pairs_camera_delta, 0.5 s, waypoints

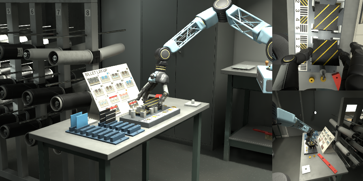R 118 62 2301, -14 99 1, -83 -12 55, 79, tips 0 -26 176, 30 107 170, 0 76 181, -30 107 170. Base. Camera 1509, 0 -98 -22

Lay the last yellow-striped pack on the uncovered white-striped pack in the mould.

position x=+1 y=+29 z=+9 rotation rx=+0.1 ry=+0.0 rz=+0.1 grip=-15 thumb thumb_x=+0 thumb_y=+11 thumb_z=-3 index index_x=+0 index_y=+1 index_z=-1 middle middle_x=+0 middle_y=-18 middle_z=+3 ring ring_x=+0 ring_y=+1 ring_z=+0 | base forward=+0 left=+0 turn_left=+0.0
